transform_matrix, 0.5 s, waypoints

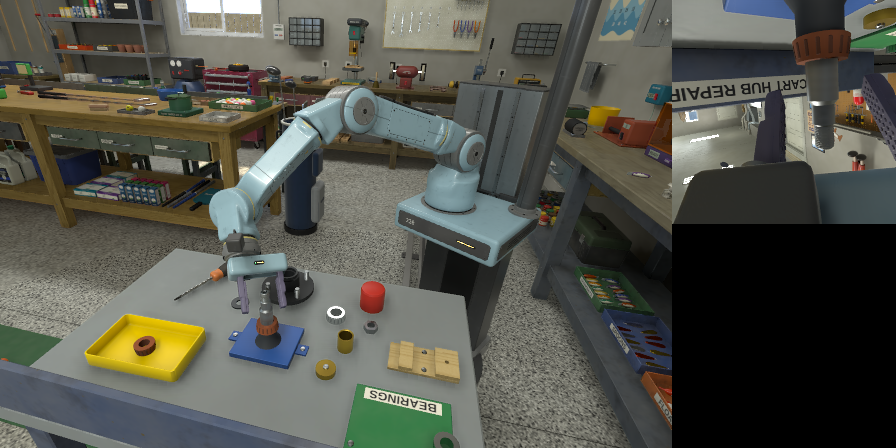R 786 25 87, 36 71 -61, -92 39 -9, 55. Camera 1024 470 505, -63 -63 -46, -72 70 3
matrix: -0.172 -0.917 0.359 0.786 -0.588 0.388 0.710 0.025 -0.791 -0.089 -0.606 0.087; gripper: 0.055

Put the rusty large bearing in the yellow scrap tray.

matrix: -0.244 -0.894 0.376 0.779 -0.513 0.448 0.732 0.027 -0.823 -0.014 -0.568 0.035
